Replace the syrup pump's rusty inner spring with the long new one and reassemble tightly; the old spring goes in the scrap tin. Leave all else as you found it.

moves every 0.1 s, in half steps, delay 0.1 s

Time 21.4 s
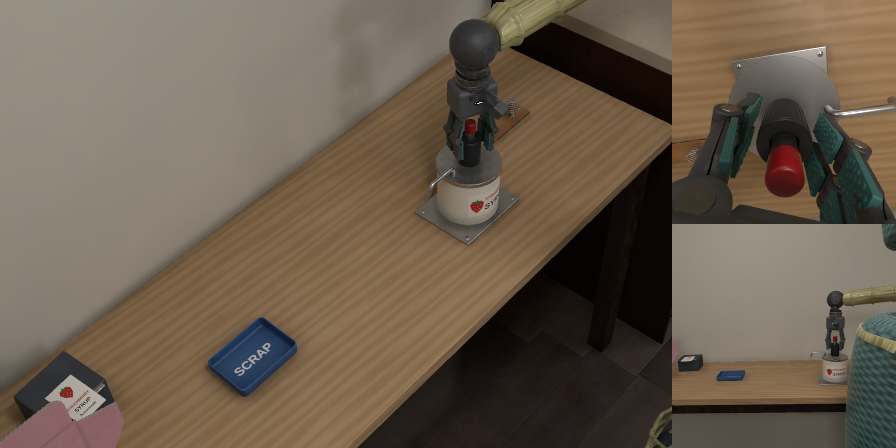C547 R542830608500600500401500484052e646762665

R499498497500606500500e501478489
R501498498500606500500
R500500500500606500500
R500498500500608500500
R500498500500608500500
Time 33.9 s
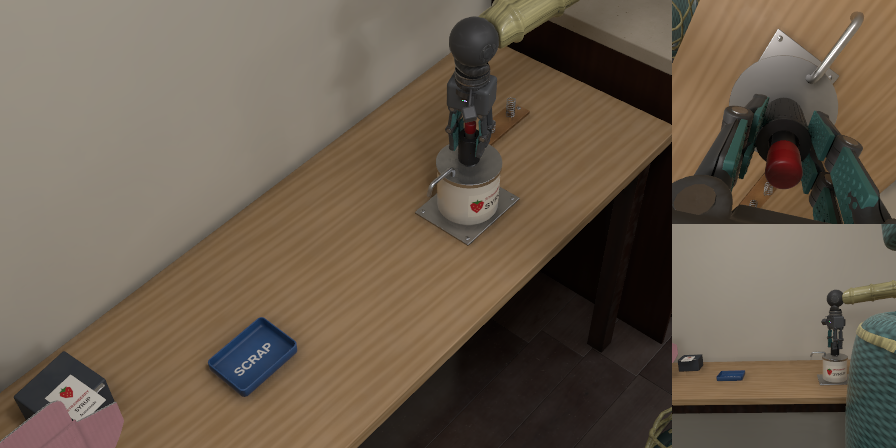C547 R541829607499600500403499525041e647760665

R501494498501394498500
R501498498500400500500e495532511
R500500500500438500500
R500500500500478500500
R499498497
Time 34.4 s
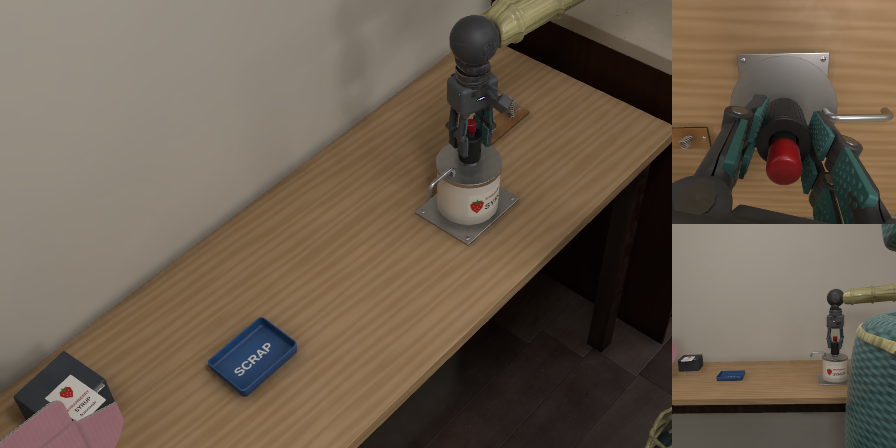C547 R542828608500600500413500450041e646766667

hold
hold
hold
R501496498
R501492498
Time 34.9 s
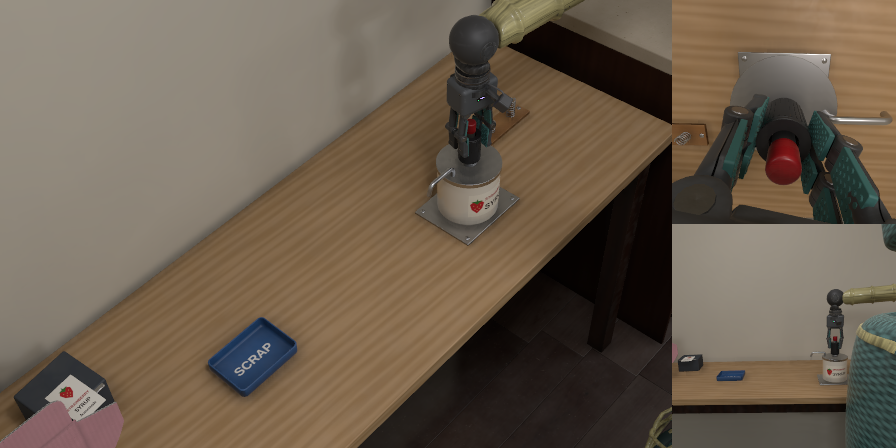C547 R542828607500600500414500449041e646766667

R502488501
R500488500
R500488500
R500488500
R500490500
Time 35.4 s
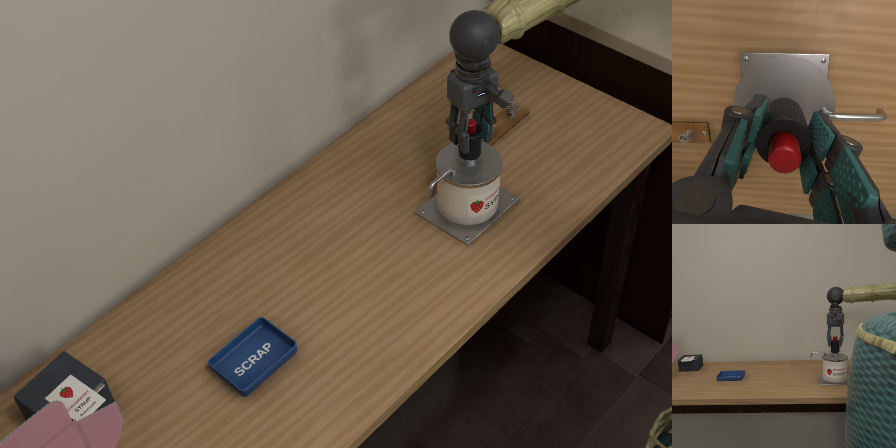C547 R542825608500600500414500449041e646765666

hold
hold
hold
R499462497
R499424497
R501408498
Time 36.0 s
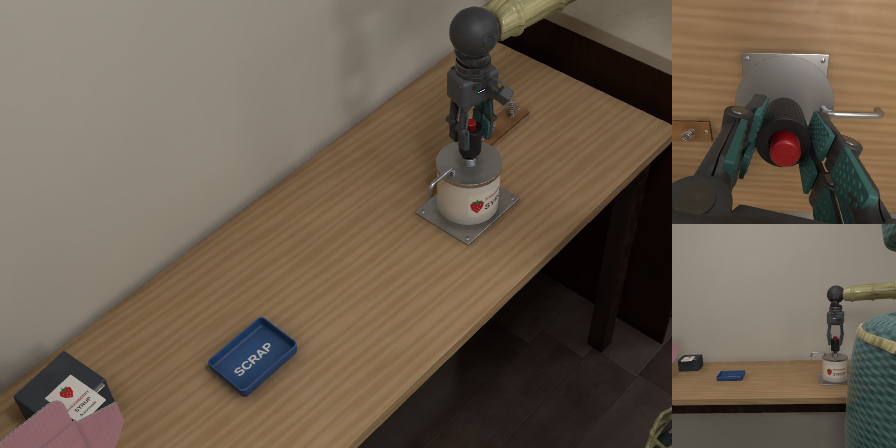C547 R541820608499600500414500449041e647761665

R501412498
R498412495
R498414486501504498500
R497422461501518498500
R494438439500530500500
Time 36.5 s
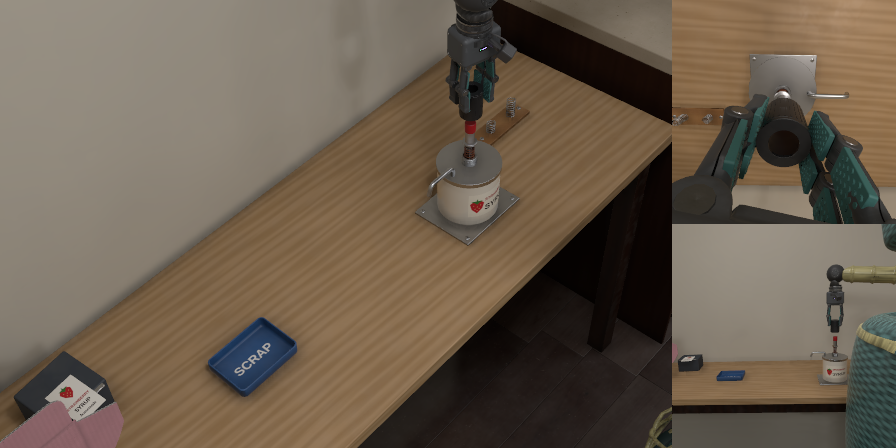C547 R542796606500600500412500452041e646751659

R493484428500532500500
R493530428500532500500
R493550445500532500500
R497550461498534499500
R500556464497536501500
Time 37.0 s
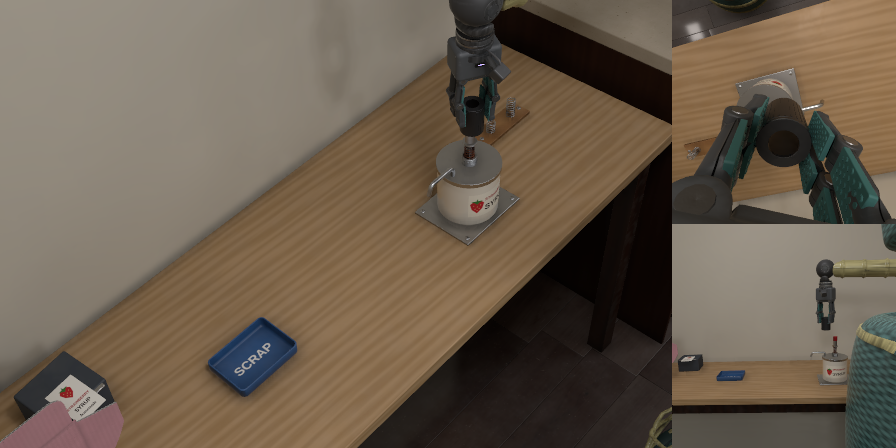C547 R540798589500600501402501481041e640746652

R498564463499538502500e480508495
R496570462500536500500
R495578460500536500500
R496586458500536500500
R497588456500536500500
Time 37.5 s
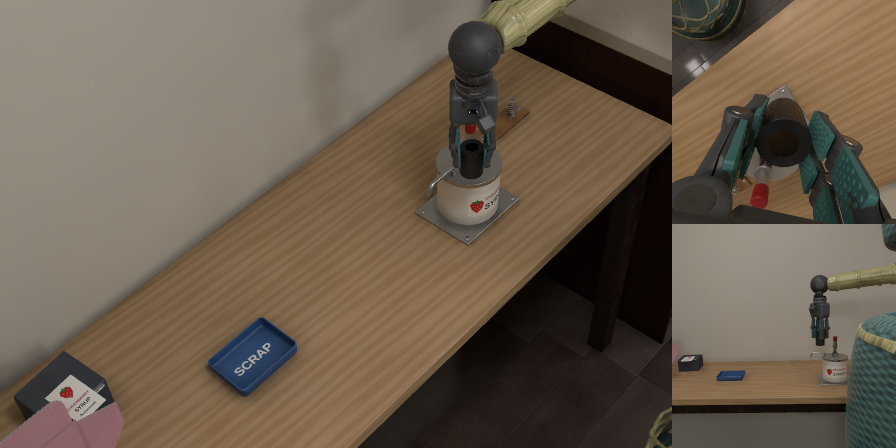C547 R539817578500600500401500516041e633747649

R497590456499536502500
R497590456499536502500
R497592456500536500500
R496590458500536500500
R498586463499532502500
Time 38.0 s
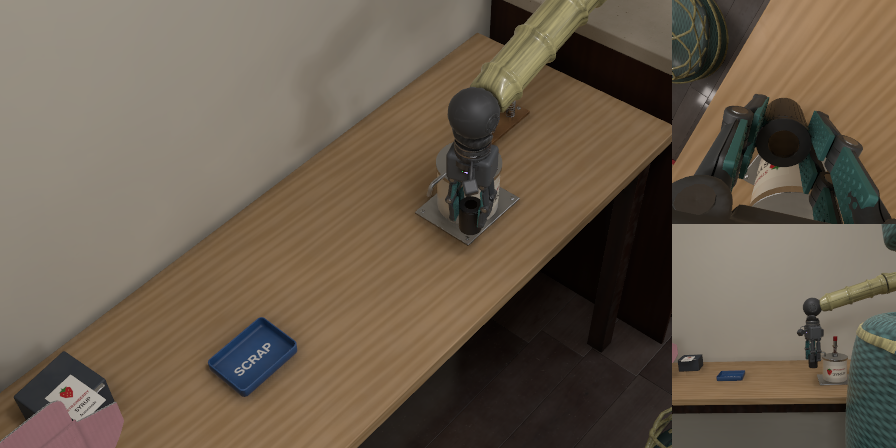C547 R538842566501600500412500548041e621750643

R499578470499526502500
R500566482500516500500
R500556491
R501542498
R500528500
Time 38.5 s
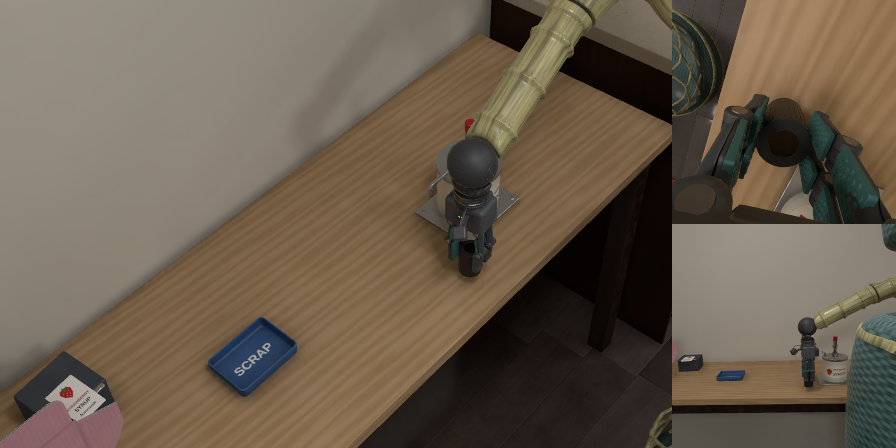C547 R538861561501600500421500562041e614755639

R500512500
hold
hold
R500500500500500500522
hold
